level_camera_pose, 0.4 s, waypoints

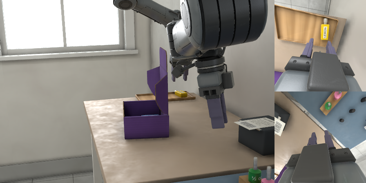R 191 244 768, 17 98 -7, -41 1 -91, 30. L 193 280 1568, -4 97 25, 98 -1 18, 46. Base. Camera 1182, -1 21 98, 100 3 0
R548561442517598493459501409030 L548570642496597525598499518046 B500500500

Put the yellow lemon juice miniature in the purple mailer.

R548561442516598493459501409030 L553570647492597524594500533046
